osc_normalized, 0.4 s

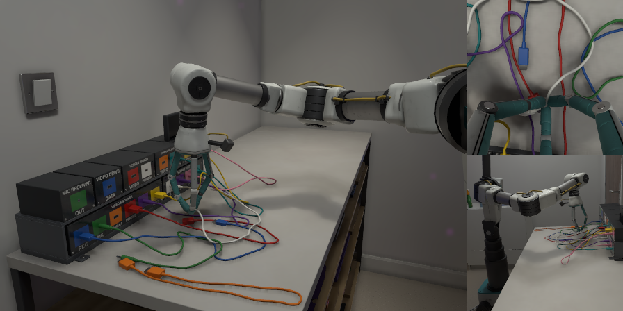R 609 -181 52, 11 -7 -99, 45 89 -2, 2, tips 0 -5 200, 7 5 200, -7 5 200. Base. Camera 199 548 393, 37 -89 -25, -93 -38 -1

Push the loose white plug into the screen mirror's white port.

[-0.137, 0.042, 0.012, -0.031, -0.071, 0.388, 0.91, 0.000, 0.000, 0.000, 0.000, 0.000, 0.000, 0.000, 0.000, 0.000, 0.000, 0.000, 0.000]
